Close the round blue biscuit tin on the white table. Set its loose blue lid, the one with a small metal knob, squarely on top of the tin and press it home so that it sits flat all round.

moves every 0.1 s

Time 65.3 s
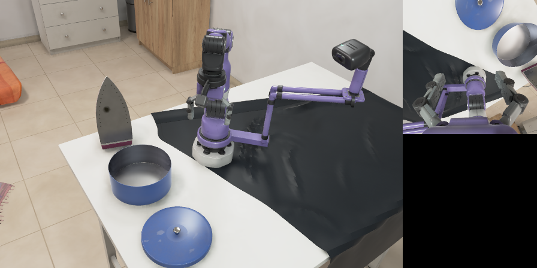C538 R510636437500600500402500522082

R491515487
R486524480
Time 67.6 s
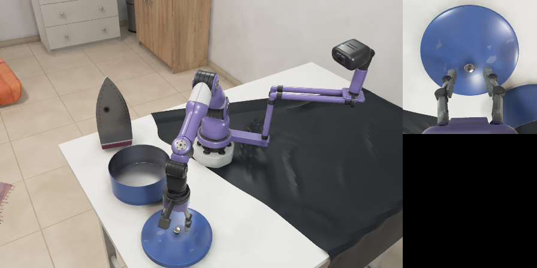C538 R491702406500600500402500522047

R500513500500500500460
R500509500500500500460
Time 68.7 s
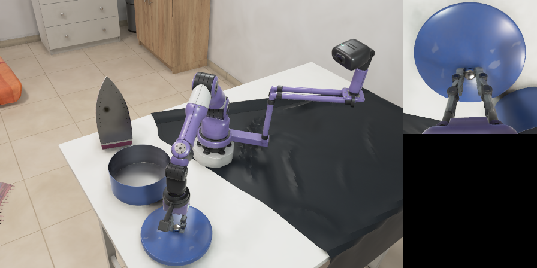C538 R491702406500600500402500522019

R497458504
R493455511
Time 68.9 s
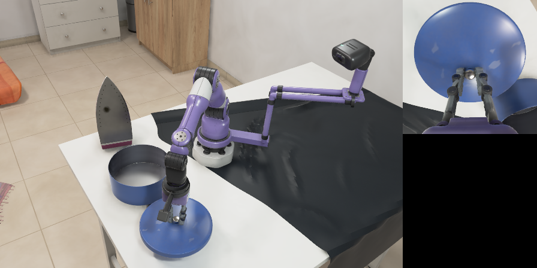C538 R490693407500600500402500522019

R489456519
R484464528
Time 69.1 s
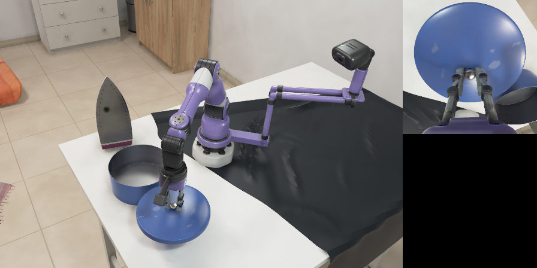C538 R488683411500600500402500522019

R480474536
R477484541
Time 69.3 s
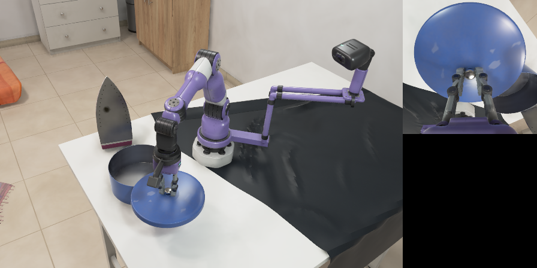C538 R483677419500600499402500522019

R475493544
R474499545
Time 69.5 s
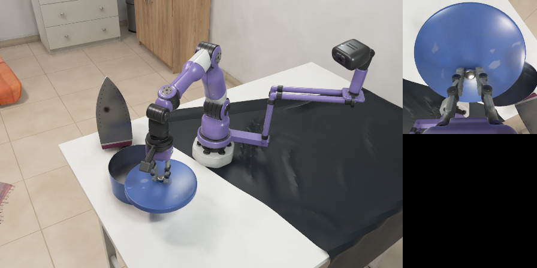C538 R477675428500600499402500522019

R474501545
R475503545
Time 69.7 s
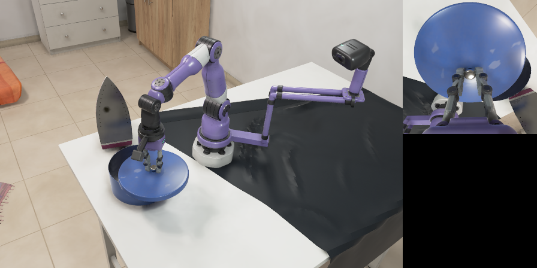C538 R471675438500600499402501522019

R475505544
R478508538
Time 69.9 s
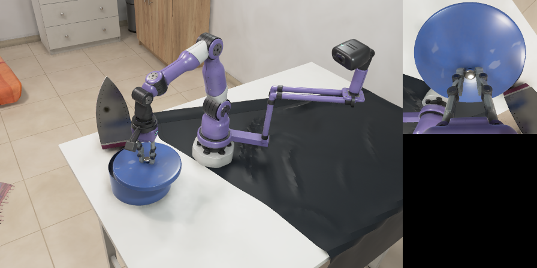C538 R466676447500600499402501522019

R482509531
R487509523
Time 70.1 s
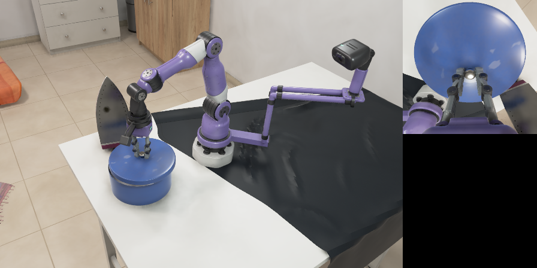C538 R461678454500600500402500522019

R492508515
R496505508
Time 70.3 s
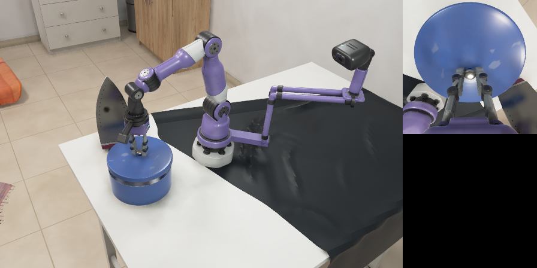C538 R459680458500600500402500522019

hold
hold
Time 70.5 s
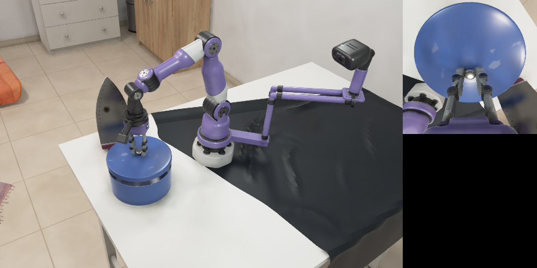C538 R459681458500600500402500522019

hold
R500504499
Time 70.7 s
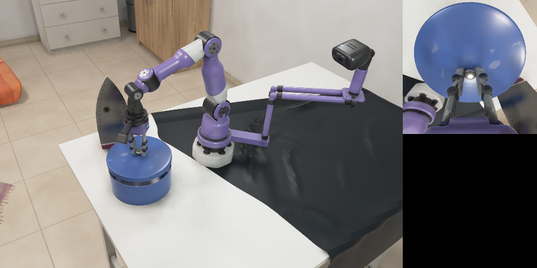C538 R459681458500600500402500522019

R500508499
R500510499
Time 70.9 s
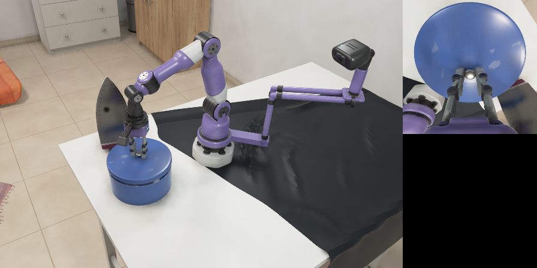C538 R459683458500600500402500522019

R500509500
R500508500
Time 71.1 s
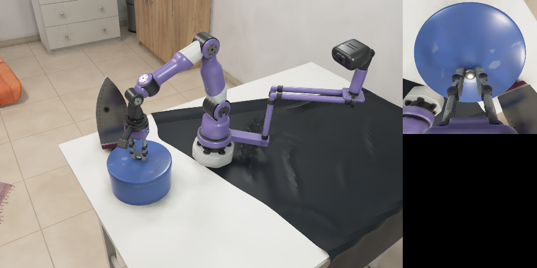C538 R459685458500600500402500522019

R500508500
R500508500
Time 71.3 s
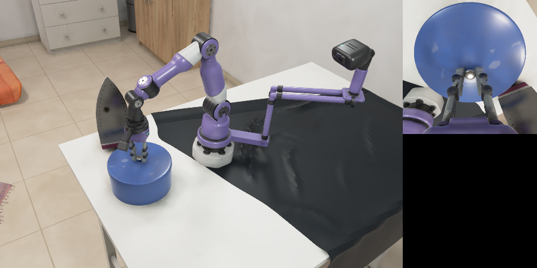C538 R459687458500600500402500522019

R500507500
R500506500
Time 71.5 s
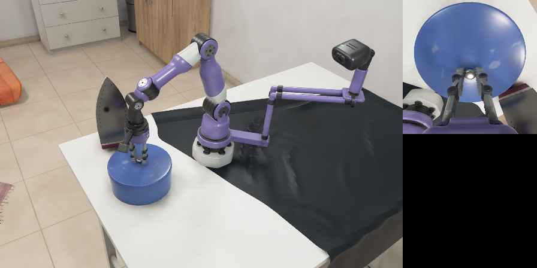C538 R459689458500600500402500522019

R500506500
R500506500
R500507500
hold
R500508500
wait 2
R500505500500500500540
R500503500500500500540
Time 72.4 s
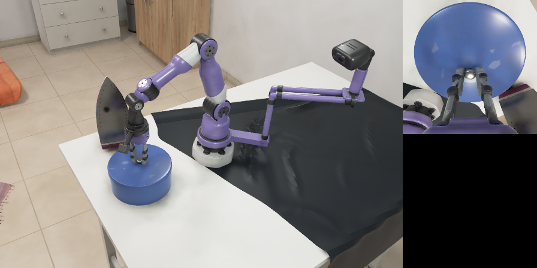C538 R459689458500600500402500522019

R500502500500500500540
R500502500500500500540
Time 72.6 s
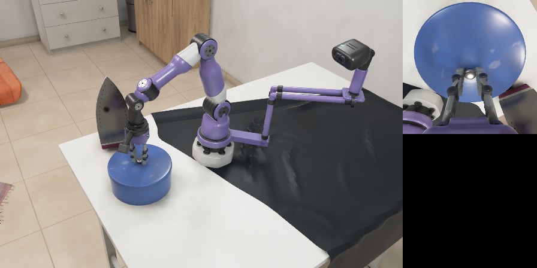C538 R459689458500600500402500522023

R500501500500500500540
R500500500500500500540
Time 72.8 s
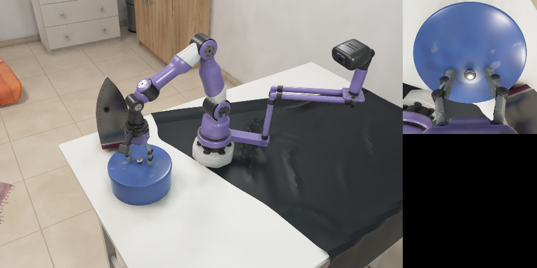C538 R459689458500600500402500522059

R500500500500500500523
hold
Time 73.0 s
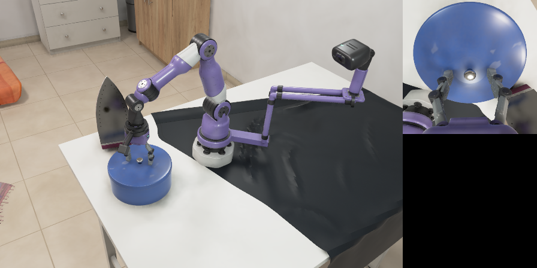C538 R459689458500600500402500522059

hold
hold
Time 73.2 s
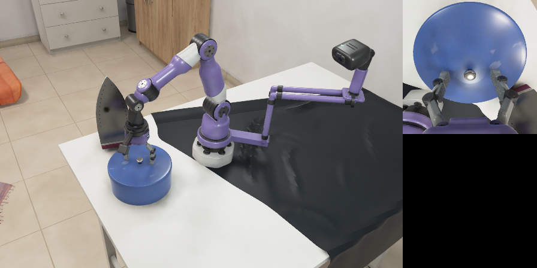C538 R459689458500600500402500522078

hold
R500497500
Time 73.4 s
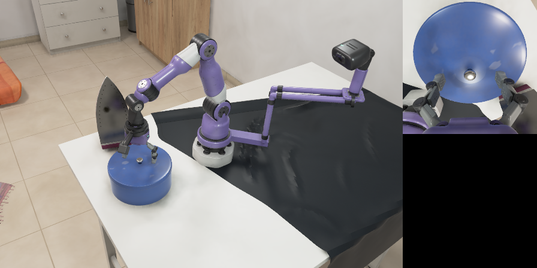C538 R459689458500600500402500522082

R500485500
R500470500
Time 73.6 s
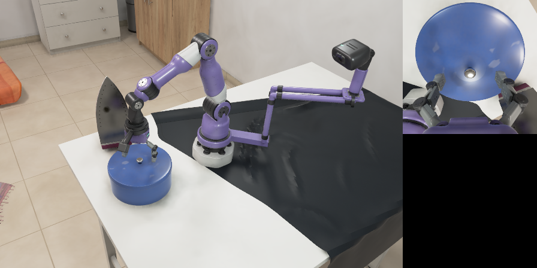C538 R459686458500600500402500522082

R500459500
R500455500
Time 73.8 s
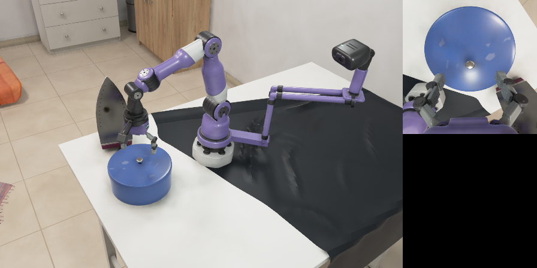C538 R459677458500600500402500522082

R500461500500500500500
R500471500
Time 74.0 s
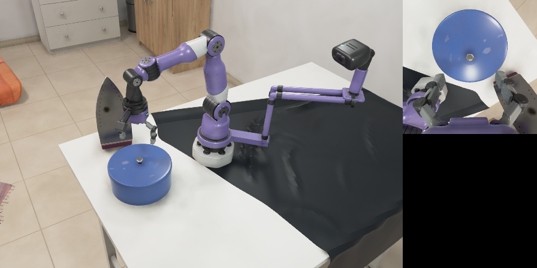C538 R459668458500600500402500522082

R500484500
hold
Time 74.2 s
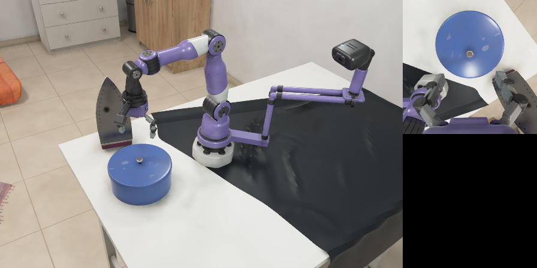C538 R459664458500600500402500522082

hold
R500500500
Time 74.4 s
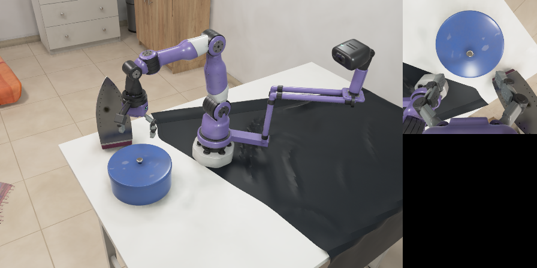C538 R459664458500600500402500522082

hold
hold
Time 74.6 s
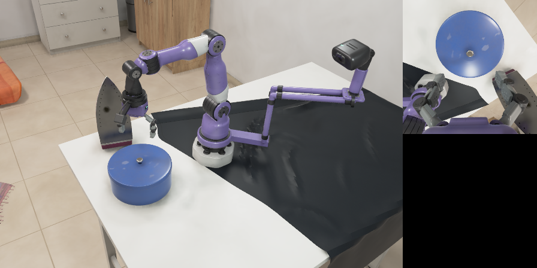C538 R459664458500600500402500522082

hold
hold
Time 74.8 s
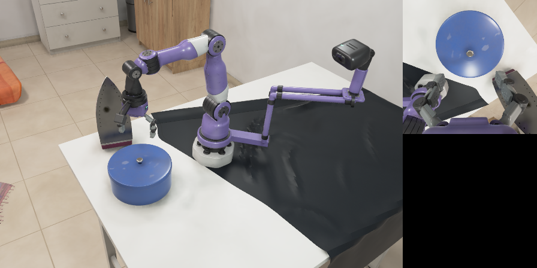C538 R459664458500600500402500522082

hold
hold
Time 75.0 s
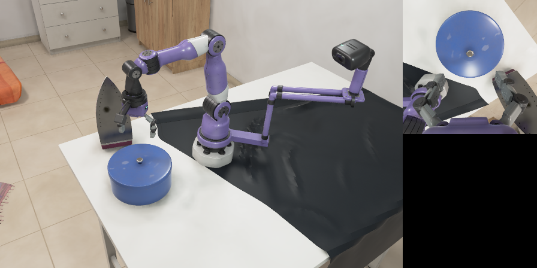C538 R459664458500600500402500522082

done
